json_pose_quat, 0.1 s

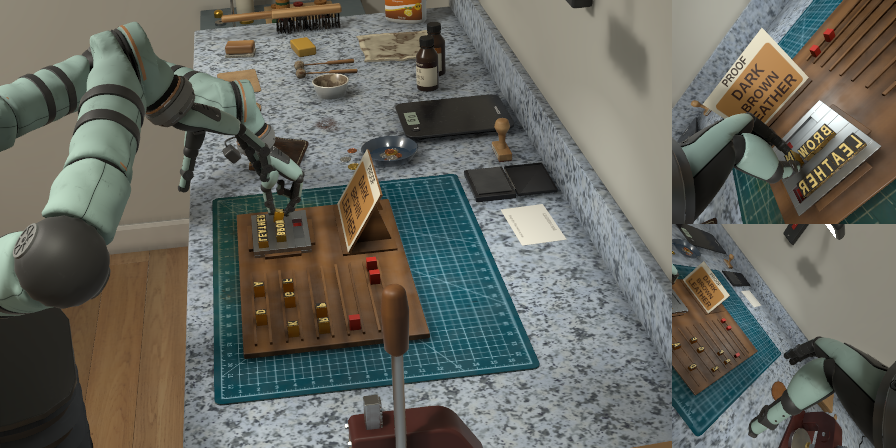R 419 -206 326, 0 0 -100, 100 0 0, 81, tips 13 -10 103, 18 89 104, 3 90 105. L 556 180 55, -21 4 -98, -96 16 22, 4, tips 13 -28 105, 13 -51 105, 6 -37 53. Base. Camera 260 -1457 952, 20 85 -49, 96 -27 -6
{"right": {"position": [0.419, -0.206, 0.326], "rotation": [0.000, 0.706, 0.708, 0.000], "gripper": 0.081, "thumb": [0.013, -0.010, 0.103], "index": [0.018, 0.089, 0.104], "middle": [0.003, 0.090, 0.105]}, "left": {"position": [0.556, 0.180, 0.055], "rotation": [0.071, 0.643, -0.758, -0.084], "gripper": 0.004, "thumb": [0.013, -0.028, 0.105], "index": [0.013, -0.051, 0.105], "middle": [0.006, -0.037, 0.053]}, "base": [0.000, 0.000, 0.000]}

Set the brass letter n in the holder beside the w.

{"left": {"position": [0.557, 0.180, 0.049], "rotation": [0.071, 0.644, -0.757, -0.083], "gripper": 0.000, "thumb": [0.014, -0.041, 0.100], "index": [0.015, -0.037, 0.100]}}
